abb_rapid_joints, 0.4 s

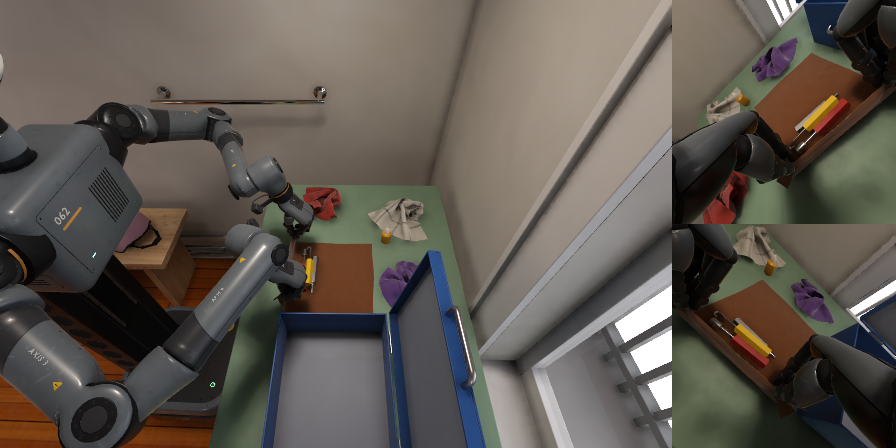R joints 55 44 -55 101 -127 84 -126, 502 -30 81, -27 -3 -96, 96 11 -27, 0, tips 16 40 124, 24 50 125, 6 50 125, -13 47 120. L joints 34 57 -47 125 44 -85 59, 502 150 81, -26 3 -97, -96 9 26, 0, tips 16 -39 125, 24 -51 125, 6 -49 126, -13 -48 120. Torso joints 616. Base. Camera 666 -450 825, -5 65 -76, 100 5 -2
T_ROB_R: MoveAbsJ [55.3,44.2,-54.6,101.2,-127.1,83.8,-125.5], vmax, fine, tool0;
T_ROB_R: g_MoveTo 0.0;
T_ROB_R: Set_thumb [15.7,39.7,123.7];
T_ROB_R: Set_index [23.7,50.3,124.9];
T_ROB_R: Set_middle [5.6,49.6,124.5];
T_ROB_R: Set_ring [-12.6,47.2,120.5];
T_ROB_L: MoveAbsJ [33.9,57.0,-47.1,125.1,44.5,-84.7,58.9], vmax, fine, tool0;
T_ROB_L: g_MoveTo 0.0;
T_ROB_L: Set_thumb [16.0,-39.0,124.6];
T_ROB_L: Set_index [23.8,-50.8,125.1];
T_ROB_L: Set_middle [5.6,-48.6,125.6];
T_ROB_L: Set_ring [-12.6,-47.7,120.5];
Set_torso [616.3];
Set_base [0.0,0.0,0.0];

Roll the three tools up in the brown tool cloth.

T_ROB_R: MoveAbsJ [58.1,39.2,-53.0,88.1,-121.5,86.2,-133.9], vmax, fine, tool0;
T_ROB_R: Set_thumb [20.5,67.5,111.1];
T_ROB_R: Set_index [22.8,32.5,116.9];
T_ROB_R: Set_middle [5.6,41.6,120.3];
T_ROB_R: Set_ring [-13.1,47.1,120.5];
T_ROB_L: MoveAbsJ [41.2,52.0,-47.0,113.8,53.8,-89.0,53.5], vmax, fine, tool0;
T_ROB_L: Set_thumb [20.2,-69.4,111.1];
T_ROB_L: Set_index [22.8,-33.0,117.1];
T_ROB_L: Set_middle [5.6,-39.1,120.6];
T_ROB_L: Set_ring [-12.2,-48.5,120.4];
